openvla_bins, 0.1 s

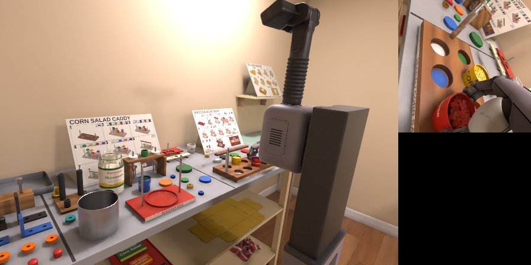R 309 149 1222, -5 97 22, -100 -6 3, 47, tips 14 8 104, 20 68 105, 5 68 105, -9 37 47. Base. Camera 1317, 6 -97 -23

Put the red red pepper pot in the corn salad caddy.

128 128 128 128 128 128 147 128 124 128 128 130 128 128 130 128 128 128 128 128 128 128
